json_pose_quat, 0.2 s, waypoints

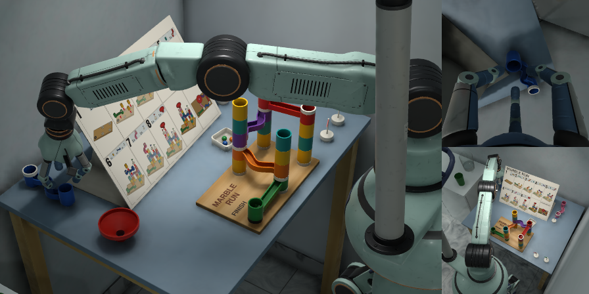R 618 377 88, 18 -3 -98, 84 52 14, 44, tips 0 -30 147, 26 15 146, -26 15 147. Base. Camera -413 1120 1202, 47 -60 -65, -80 -61 -1
{"arm": {"position": [0.618, 0.377, 0.088], "rotation": [0.087, 0.489, 0.867, 0.034], "gripper": 0.044, "thumb": [0.000, -0.030, 0.147], "index": [0.026, 0.015, 0.146], "middle": [-0.026, 0.015, 0.147]}, "base": [0.000, 0.000, 0.000]}

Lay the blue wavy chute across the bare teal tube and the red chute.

{"arm": {"position": [0.617, 0.378, 0.076], "index": [0.027, 0.016, 0.146], "middle": [-0.026, 0.014, 0.147]}}
